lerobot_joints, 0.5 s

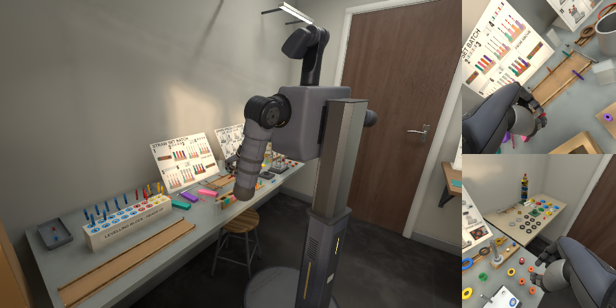R joints -36 73 25 121 33 -63 102, 459 -482 223, 37 21 -90, 50 -87 0, 5, tips 15 32 125, 15 61 125, 7 43 74, -10 40 66, -21 39 59. L joints 7 7 -40 115 -21 -98 43, 430 83 95, -6 12 -99, -98 -20 4, 0, tips 15 -37 124, 16 -58 126, 7 -43 71, -10 -40 64, -21 -40 57. Torso joints 802. Base. Camera -482 758 603, 77 -55 -32, -58 -81 1
{"right_j1.pos": -36.4, "right_j2.pos": 72.5, "right_j3.pos": 24.7, "right_j4.pos": 121.4, "right_j5.pos": 32.6, "right_j6.pos": -62.9, "right_j7.pos": 102.3, "right_grip.pos": 5, "right_thumb_x.pos": 14.9, "right_thumb_y.pos": 32.2, "right_thumb_z.pos": 124.5, "right_index_x.pos": 15.4, "right_index_y.pos": 61.3, "right_index_z.pos": 125.1, "right_middle_x.pos": 6.6, "right_middle_y.pos": 43.4, "right_middle_z.pos": 74.4, "right_ring_x.pos": -9.7, "right_ring_y.pos": 40.4, "right_ring_z.pos": 65.6, "right_little_x.pos": -21.2, "right_little_y.pos": 39.3, "right_little_z.pos": 59.5, "left_j1.pos": 7.2, "left_j2.pos": 6.9, "left_j3.pos": -39.6, "left_j4.pos": 114.8, "left_j5.pos": -21.1, "left_j6.pos": -97.8, "left_j7.pos": 43.5, "left_grip.pos": 0, "left_thumb_x.pos": 14.8, "left_thumb_y.pos": -36.9, "left_thumb_z.pos": 124.0, "left_index_x.pos": 15.7, "left_index_y.pos": -58.1, "left_index_z.pos": 125.7, "left_middle_x.pos": 6.5, "left_middle_y.pos": -43.3, "left_middle_z.pos": 71.4, "left_ring_x.pos": -9.5, "left_ring_y.pos": -40.2, "left_ring_z.pos": 63.5, "left_little_x.pos": -20.8, "left_little_y.pos": -39.7, "left_little_z.pos": 57.1, "t1.pos": 802.4, "forward.pos": 0.0, "left.pos": 0.0, "turn_left.pos": 0.0}

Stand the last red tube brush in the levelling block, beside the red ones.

{"right_j1.pos": -36.4, "right_j2.pos": 72.5, "right_j3.pos": 24.7, "right_j4.pos": 121.4, "right_j5.pos": 32.6, "right_j6.pos": -63.0, "right_j7.pos": 102.3, "right_grip.pos": 6, "right_thumb_x.pos": 15.0, "right_thumb_y.pos": 32.4, "right_thumb_z.pos": 124.6, "right_index_x.pos": 15.2, "right_index_y.pos": 61.7, "right_index_z.pos": 125.1, "right_middle_x.pos": 6.6, "right_middle_y.pos": 43.3, "right_middle_z.pos": 74.4, "right_ring_x.pos": -9.8, "right_ring_y.pos": 40.4, "right_ring_z.pos": 65.2, "right_little_x.pos": -21.0, "right_little_y.pos": 39.3, "right_little_z.pos": 59.6, "left_j1.pos": 0.0, "left_j2.pos": 19.7, "left_j3.pos": -13.5, "left_j4.pos": 135.1, "left_j5.pos": 8.5, "left_j6.pos": -102.3, "left_j7.pos": 33.7, "left_grip.pos": 0, "left_thumb_x.pos": 14.9, "left_thumb_y.pos": -38.2, "left_thumb_z.pos": 123.7, "left_index_x.pos": 15.6, "left_index_y.pos": -56.5, "left_index_z.pos": 124.7, "left_middle_x.pos": 6.5, "left_middle_y.pos": -43.3, "left_middle_z.pos": 71.4, "left_ring_x.pos": -9.6, "left_ring_y.pos": -40.3, "left_ring_z.pos": 63.5, "left_little_x.pos": -20.5, "left_little_y.pos": -39.7, "left_little_z.pos": 56.9, "t1.pos": 802.6, "forward.pos": 0.2, "left.pos": 0.0, "turn_left.pos": 0.0}
